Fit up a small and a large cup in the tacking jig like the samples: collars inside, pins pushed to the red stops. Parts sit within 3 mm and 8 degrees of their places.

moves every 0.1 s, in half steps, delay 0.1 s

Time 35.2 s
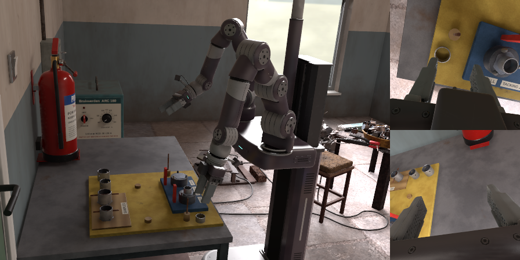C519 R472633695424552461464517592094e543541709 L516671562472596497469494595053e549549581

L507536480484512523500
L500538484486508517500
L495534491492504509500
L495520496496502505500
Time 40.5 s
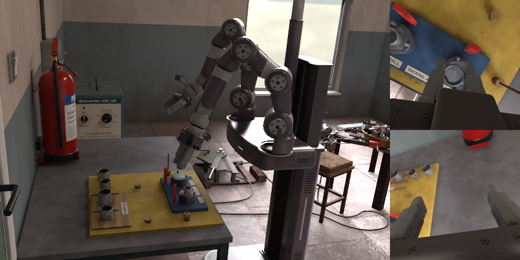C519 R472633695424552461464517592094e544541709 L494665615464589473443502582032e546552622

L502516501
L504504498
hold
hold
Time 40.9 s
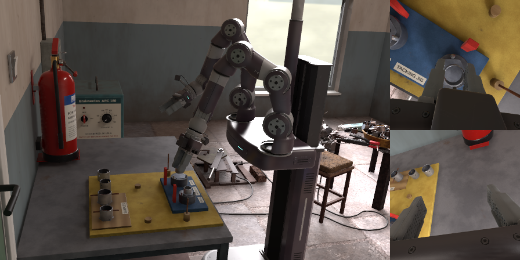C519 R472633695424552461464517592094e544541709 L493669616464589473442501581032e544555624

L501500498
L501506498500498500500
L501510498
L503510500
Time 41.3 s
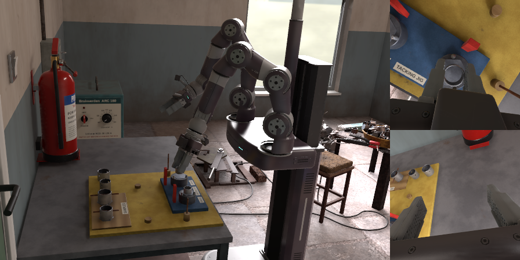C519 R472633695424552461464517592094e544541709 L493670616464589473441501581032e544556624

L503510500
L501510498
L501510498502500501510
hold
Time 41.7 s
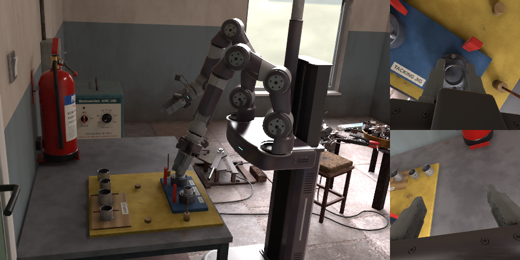C519 R472633695424552461464517592094e544541709 L493673616464589473441501581032e543558624

hold
hold
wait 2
L500482500
L493462499
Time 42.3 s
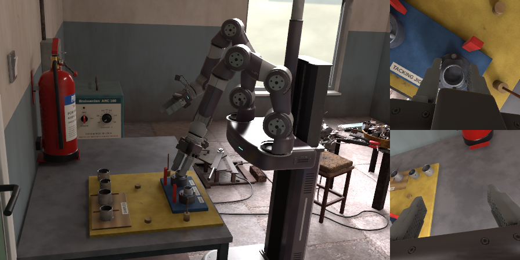C519 R472633695424552461464517592094e544541709 L493673616464589473441500581042e543558624

L473448495
L450446492500498500504
L425462490497498500500
L408480489497498500505
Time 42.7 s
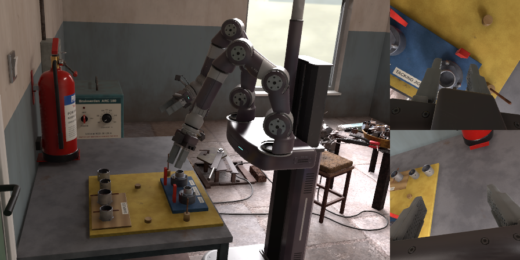C519 R472633695424552461464517592094e544541709 L487664615464589473441500581045e543552623

L402492486499498502500
L401496488499500504505
L402496486
L401496488497498503504
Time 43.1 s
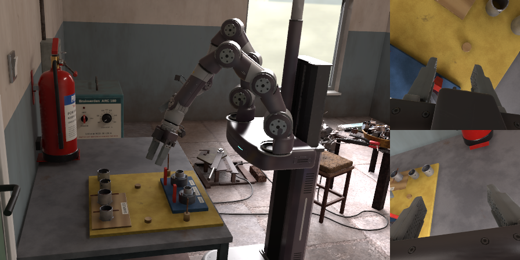C519 R472633695424552461464517592094e544541709 L467662613464589472440501580055e532556622

L401498485497498503500
L401500488499500504503
L404510488498500506500
L409524487
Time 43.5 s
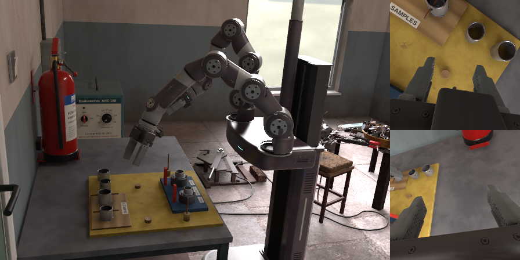C519 R472633695424552461464517592094e544541709 L446662610463588471439501579062e521567620

L426544488497498503500
L448558491
L466552490
L482536490
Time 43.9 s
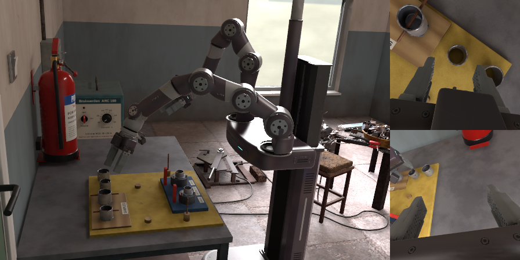C519 R472633695424552461464517592094e544541709 L430671607463588469438502579062e510583620

L492518494
hold
hold
hold
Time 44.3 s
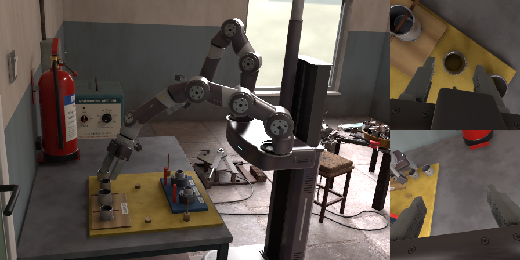C519 R472633695424552461464517592094e544541709 L427676606462587469438501579062e508589619

hold
hold
L501502498
L500506497500500503500
L498508496
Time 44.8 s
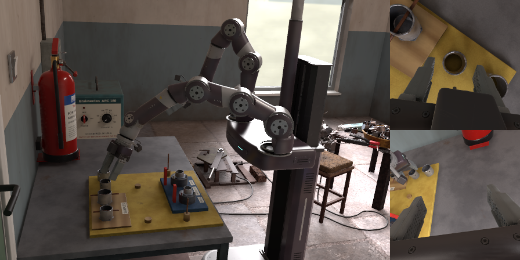C519 R472633695424552461464517592094e544541709 L427676606462587469438501579062e508589619

L497508497
L497508497
L498506496
L498508496
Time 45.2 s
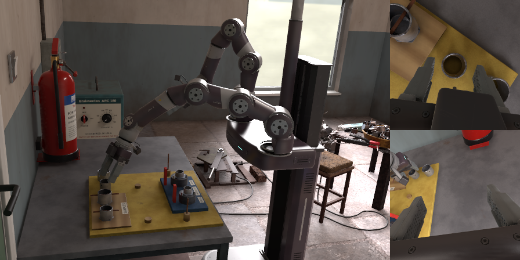C519 R472633695424552461464517592094e544541709 L426678606461587469438501579062e507591619

L498508496
L498506496
L498506496
L498508496
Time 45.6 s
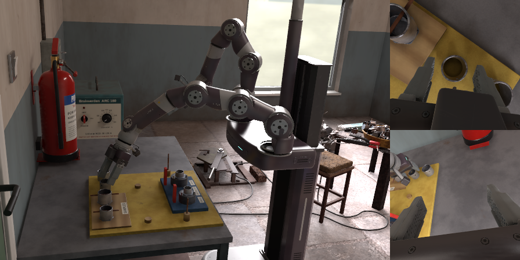C519 R472633695424552461464517592094e544541709 L425680605461587469438501579062e507593619

L498508496
L498506496
L498506496
L498506496
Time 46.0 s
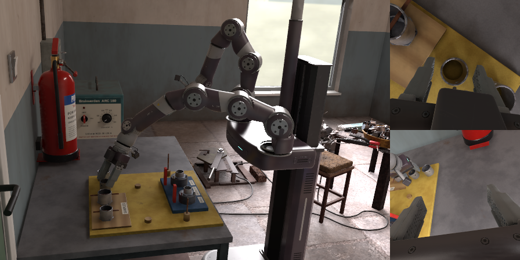C519 R472633695424552461464517592094e544541709 L424682604461587469438501579062e506595618

L498506496
hold
L501500498
L501500498500500500468
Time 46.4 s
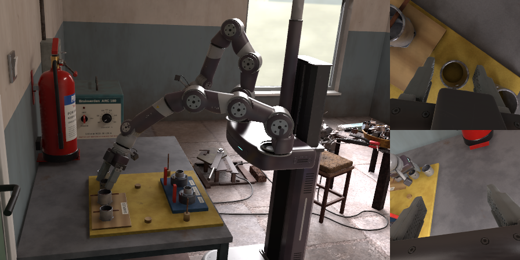C519 R472633695424552461464517592094e544541709 L424684604461587469438501579062e506597618

hold
hold
L502498501
hold
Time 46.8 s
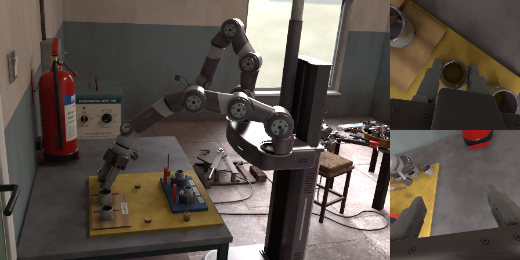C519 R472633695424552461464517592094e544541709 L424684604461587469438501579041e505598618

hold
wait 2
L504476498
L507452498500502497500
L517424496500506490500
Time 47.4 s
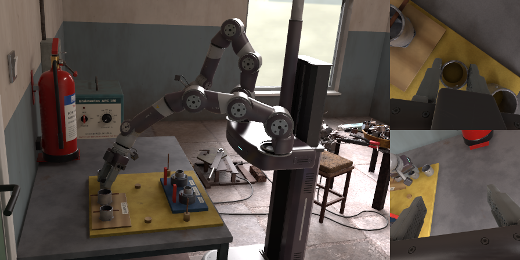C519 R472633695424552461464517592094e544541709 L424681604461587469438501579041e506594618

L530410492501512483500
L545408490503520481500
L557420488504526483500
L568448484506530487500
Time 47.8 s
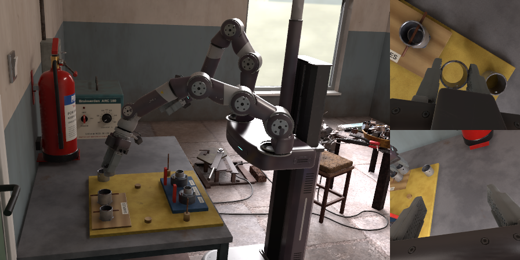C519 R472633695424552461464517592094e544541709 L429666603467590473446506584041e510582616

L573474480506534492500
L578492479507536498500
L579496480507538501500
L579498480508538499500
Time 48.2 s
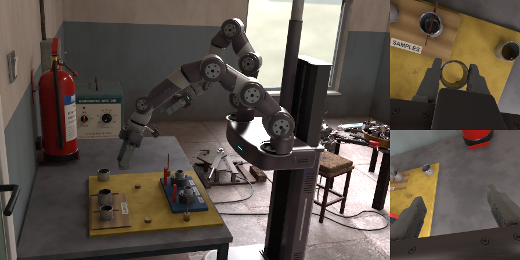C519 R472633695424552461464517592094e544541709 L446659599466593487471503596041e523562609

L581498481506536499500
L589498478506534502500
L598498472505532507500
L604498469502524510500
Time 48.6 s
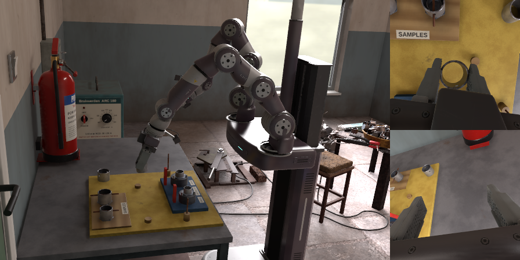C519 R472633695424552461464517592094e544541709 L461659596463593499494498600041e531556604

L606498469498518512500
Re499500502 L608498467498514512500e590492489
L606502469498514512500
L598512472500512510500
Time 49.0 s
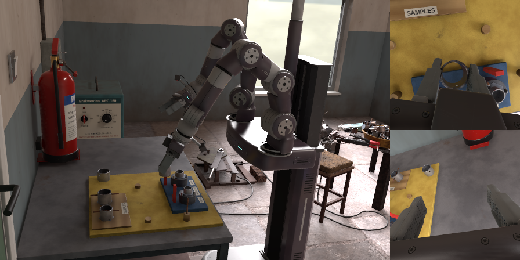C519 R472633695424552461464517592094e544541709 L483658590456589506510498600041e549551600

L587522476499510507500e553510492
L561532483499508502500
L530534492
L510522498
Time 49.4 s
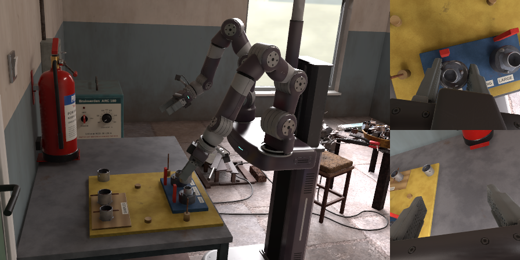C519 R472633695424552461464517592094e543541709 L500662585451587510517499598041e561554599

L504506498500500500500
L503500500
hold
hold
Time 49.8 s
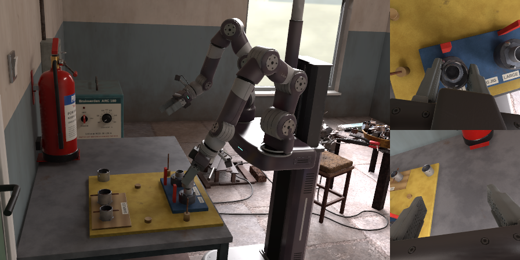C519 R472633695424552461464517592094e543541709 L502665585452587510518499598041e561556598

L503504500
L503508500e494504495
Re503500500 L503510500e491504495
L502510501e491504495
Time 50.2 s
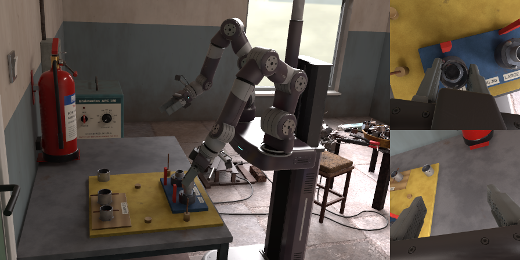C519 R472633695424552461464517592094e543541709 L502667585452587510518499598041e560556598

L502510501e493504496
L500508500
L501510498499500502500
L503510500
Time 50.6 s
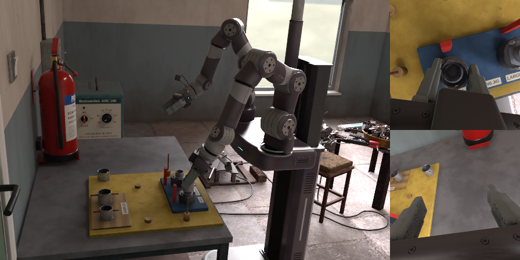C519 R472633695424552461464517592094e543541709 L502669585452587510518499598041e559557597

L502508501
L502510501500500500510e489506494
Re502500501 L501508498500500500509e488502493
hold
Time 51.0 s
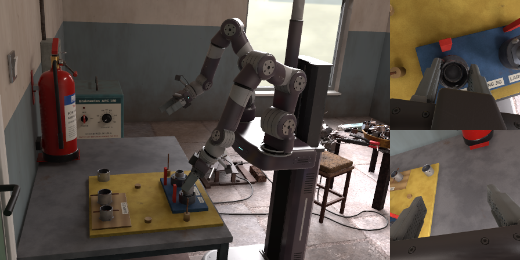C519 R472633695424552461464517592094e543541709 L502672585451587510518499598050e557559596

hold
L502498501
hold
hold
L500496500
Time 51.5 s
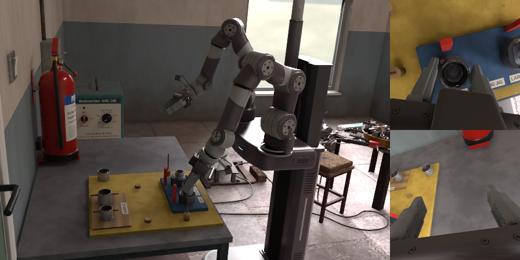C519 R472633695424552461464517592094e544541709 L502672585451587510518499598050e557560596

L499480502501500498500
L496462505502500494500
L480456515504498485500
L463460526505498478505
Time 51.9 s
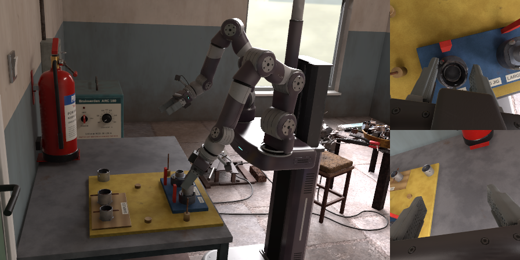C519 R472633695424552461464517592094e544541709 L501668585453588510518498598050e557556596

L440474538504496480500
L420488546500494487506
L411496551499494494500
L410496552498494499504
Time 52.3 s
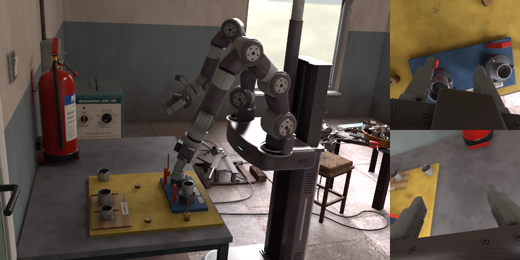C519 R472633695424552461464517592094e544541709 L489662592465593510514494599061e544549598

L410496552496494502500
L407496553496494502500
L407496553496490505500
L408494551498486509500
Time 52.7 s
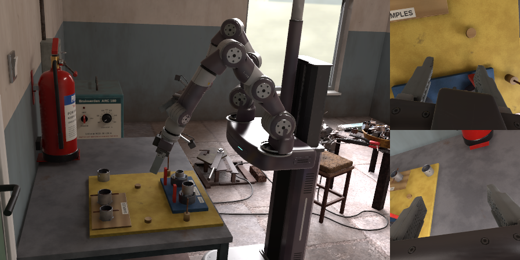C519 R472633695424552461464517592094e544541709 L470662602465594506510497599065e533553605

L407494553498482512500
L407496553498478512503
L408496551497476513500
L408498548498476514500
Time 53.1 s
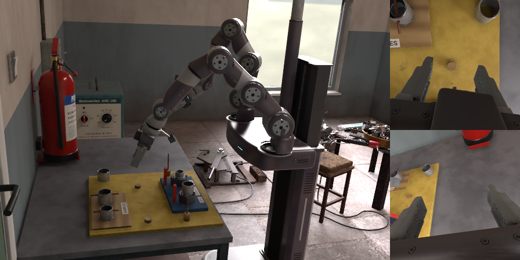C519 R472633695424552461464517592094e544541709 L450662613460592499497500600068e524561613

L408506548498476514500
L415520546498478512500
L431542536498482509500
L448558525501488506500
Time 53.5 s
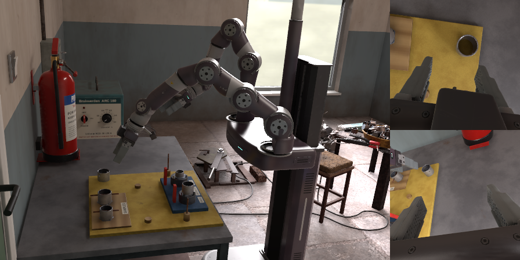C519 R472633695424552461464517592094e544541709 L429665623454588488478501598068e512578623

L466554513500494503500
L479540503500496503500
L490518500
L498504499
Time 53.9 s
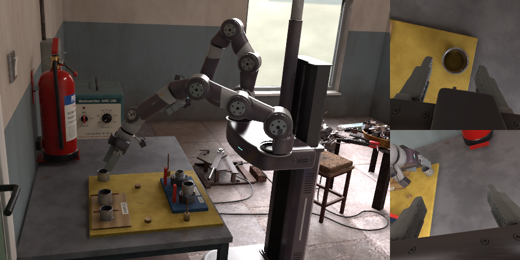C519 R472633695424552461464517592094e544541709 L422675626453587486473501596068e508589625

hold
hold
L501500498
L501504498
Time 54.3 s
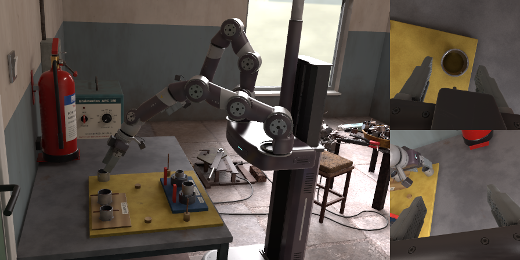C519 R472633695424552461464517592094e544541709 L421676626453587486473501596068e508589625

L498506499
L498506499500498500500
L498506499
L496506499
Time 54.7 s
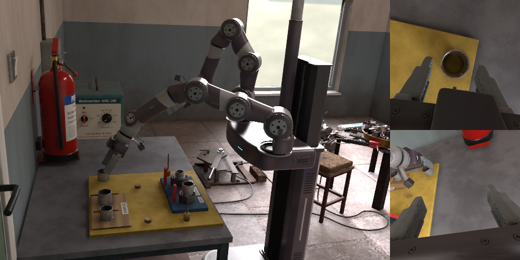C519 R472633695424552461464517592094e544541709 L421678626453587485472501596068e507591625

L497508497
L497508497
L497508497
L497506497
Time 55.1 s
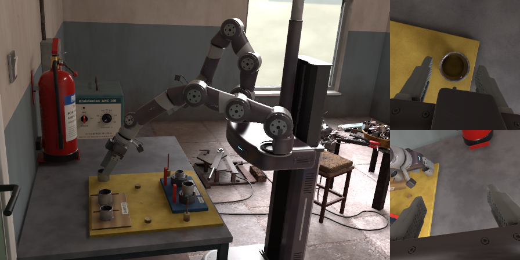C519 R472633695424552461464517592094e544541709 L420680625453587485472501596068e507594625

L497506497
L497506497
L497508497
L497508497
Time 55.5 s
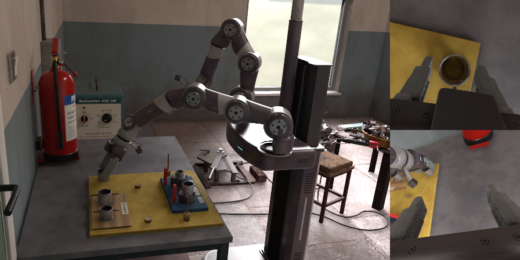C519 R472633695424552461464517592094e544541709 L418682625453587485472501596068e506597625

L497508497
L497506497
L498506499
hold
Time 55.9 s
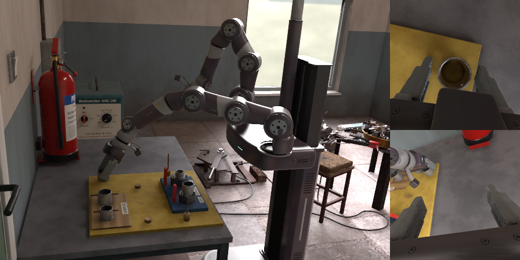C519 R472633695424552461464517592094e544541709 L418684625453587485472501596068e505600624

hold
L501498498500500500468
L501498498
hold
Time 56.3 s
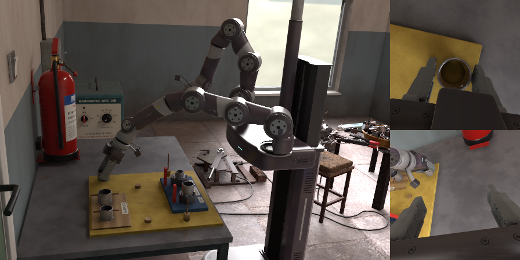C519 R472633695424552461464517592094e544541709 L417684625453587485472501596047e505600624

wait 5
L503496500
hold
hold
L504476498
L507454498502502501500
L514430499502506501500
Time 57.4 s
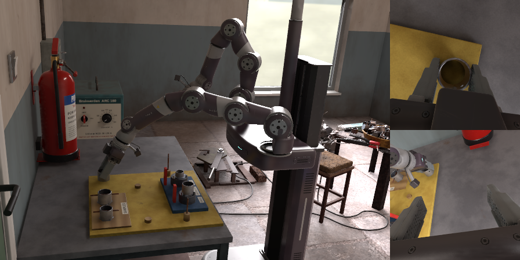C519 R472633695424552461464517592094e544541709 L417683625453587485472501596047e505599624

L525416498500510500500
L538408495498516499500
L551416495498522499500
L562442494500528500500
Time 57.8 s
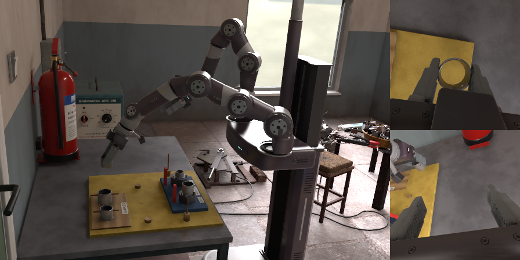C519 R472633695424552461464517592094e544541709 L422666624451587489480501598047e511582623

L572468492501534498500
L577488491501536498500
L579496493500536497500
L580498494498536499500
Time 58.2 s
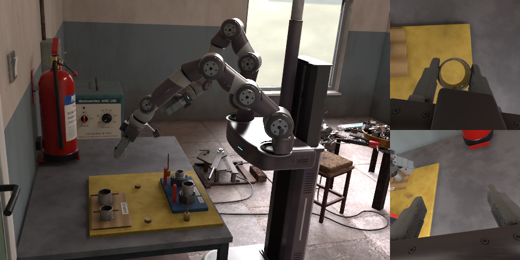C519 R472633695424552461464517592094e544541709 L436658624450587501503500600047e520565618

L582498492500536500500
L590500489500532500500
L600500487500528500500
L607500487500522497500
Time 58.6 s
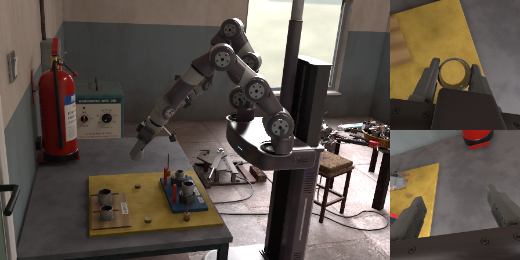C519 R472633695424552461464517592094e544541709 L456658622452587515530500595047e532555613

L610502487500518497500
L608504486500514497500
L605506486500512500500
L597516490500512500500e560494490
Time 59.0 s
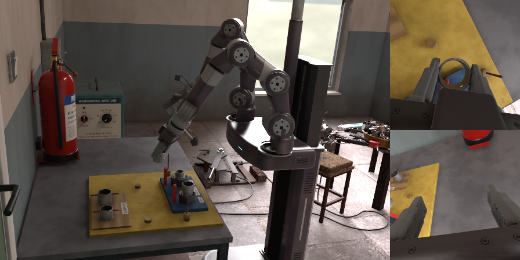C519 R472633695424552461464517592094e543541709 L476658620455587520541500591047e544552611

Re500500500 L586524491501510498500e545506493
L556532495500508497500
L528534497
L510520498
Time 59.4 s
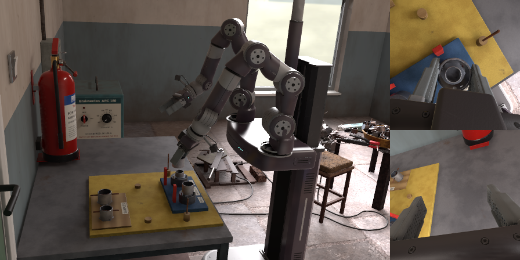C519 R472633695424552461464517592094e544541709 L493663619457587524548500588047e555554609

L504506498
hold
hold
hold
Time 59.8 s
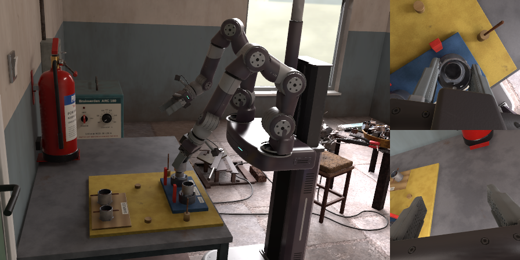C519 R472633695424552461464517592094e543541709 L494665619457587523548500588047e555555609

hold
L500498500
hold
L500500500
hold
L502498501
hold
L500500500
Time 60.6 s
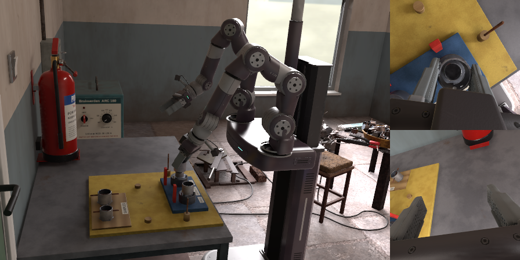C519 R472633695424552461464517592094e543541709 L494665619457587523548500588047e555555609

L500506500
L500510500
L503508500
L503508500e493504499
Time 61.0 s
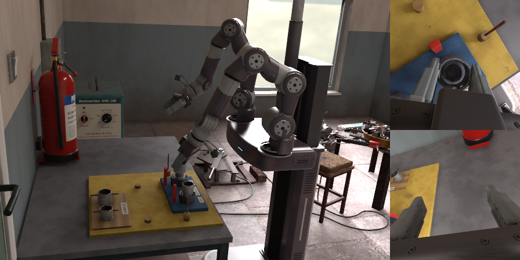C519 R472633695424552461464517592094e543541709 L493667619457587524548500588047e554557609

L500510500e488504498
L500510500e491506498
L501510498e496508499
Re502502501 L503510500e497510500
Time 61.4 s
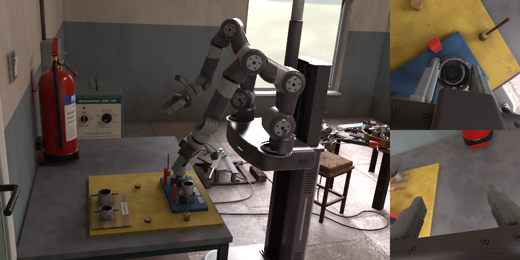C519 R472633695424552461464517592094e543541709 L493669619457587524548500588047e552558609

Re499500502 L503510500e497510500
Re496500502 L503508500499500502510e500508500
L501504498500500500509
hold
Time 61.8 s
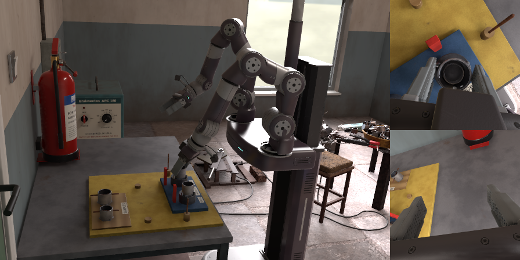C519 R472633695424552461464517592094e543541709 L494672619457587523548500588057e552560609

hold
hold
hold
L501476498
L503452497
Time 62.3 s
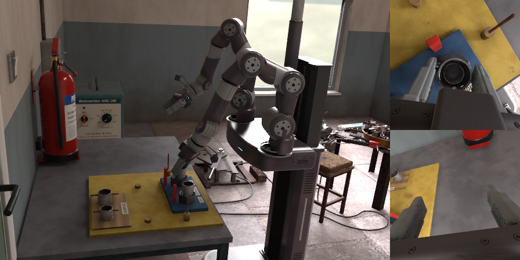C519 R472633695424552461464517592094e543541709 L494671619457587524548500588056e551560609

L505426488
L505410475498500499497
L509410455498502496500
L512422435496502492495
